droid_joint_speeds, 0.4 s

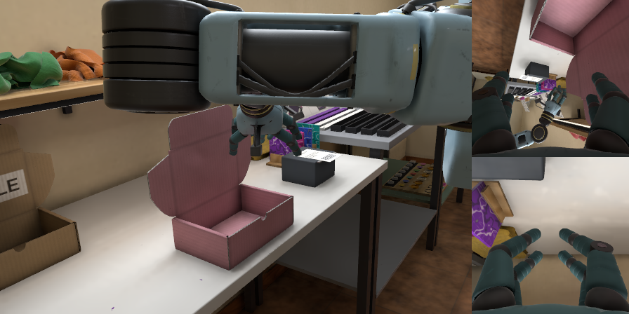R joints 101 40 -119 70 91 -48 -58, 676 -290 137, 47 1 -88, -2 100 0, 24, tips 19 -20 131, 19 20 131, -19 20 131, -19 -20 131. L joints 98 45 -103 120 77 -38 -70, 468 -8 206, 33 -62 -71, 88 47 0, 112, tips 18 64 131, 19 -65 131, -19 -65 131, -19 64 131. Torso joints 697. Base. Camera 8 654 428, 60 -74 -30, -79 -62 -5

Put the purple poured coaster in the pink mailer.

[0.00, 0.01, 0.00, 0.00, 0.00, 0.00, -0.02, 0.79, 0.000, 0.000, 0.000, 0.000, 0.000, 0.000, 0.000, 0.000, 0.000, 0.000, 0.000, 0.000, 0.00, -0.02, 0.00, -0.01, -0.01, -0.01, 0.02, 0.00, 0.000, 0.000, 0.000, 0.000, 0.000, 0.000, 0.000, 0.000, 0.000, 0.000, 0.000, 0.000, 0.000, -0.001, -0.146, 0.001]
